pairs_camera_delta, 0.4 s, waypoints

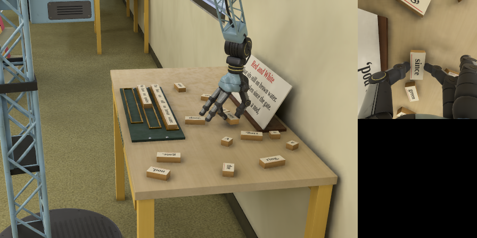R 209 -19 1934, -6 93 36, -95 6 -32, 31, tips 0 -29 175, 30 110 169, 0 25 178, -30 112 168. Base. Camera 754, 2 -93 -38

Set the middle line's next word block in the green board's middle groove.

position x=-46 y=-22 z=+5 rotation rx=-0.5 ry=+24.4 rz=+9.8 grip=-14 thumb thumb_x=+0 thumb_y=+8 thumb_z=-3 index index_x=+0 index_y=-6 index_z=+4 middle middle_x=+0 middle_y=-12 middle_z=-3 ring ring_x=+0 ring_y=-10 ring_z=+6 | base forward=+0 left=+0 turn_left=+0.1
